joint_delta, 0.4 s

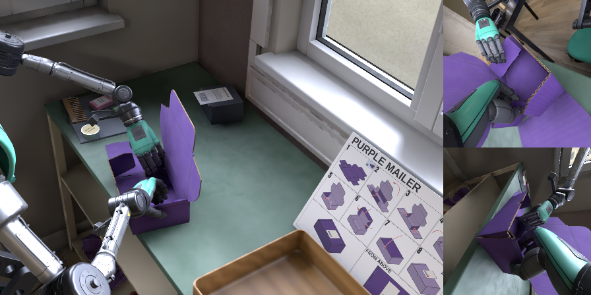R joints 29 46 -61 106 22 -27 -23, 475 -84 61, 62 -7 -78, 20 98 7, 32, tips 12 26 124, 19 75 125, 4 71 125, -12 68 121, -27 69 109. L joints 64 33 -87 62 116 -46 -101, 544 106 35, 29 -7 -96, 21 98 -1, 0, tips 17 -43 124, 21 -59 127, 4 -53 124, -12 -49 120, -28 -50 109. Torso joints 291. Base. Camera -31 -1057 1141, 45 64 -62, 83 -55 5

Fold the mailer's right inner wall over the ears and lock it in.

R505491493486501488496485t504507499i503493500m500501500r500500500l500501500 L499506510488505481484504t500503500i500496500m500496500r500495500l500495500 B500500500
